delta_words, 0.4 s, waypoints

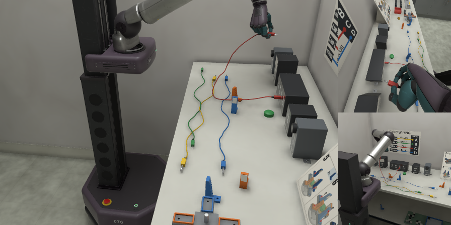R 428 457 1404, 49 86 11, -45 36 -82, 2, tips 18 34 106, 19 56 108, 7 45 63, -10 43 56, -22 42 51. Base. Camera 718, -1 51 86, 100 3 0

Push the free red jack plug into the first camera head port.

R right 20 down 99 away 135 tipaway 5 ccw 12 tipright 3 close 2t502518490i503483488m500500500r500500500l500500500 B500500500
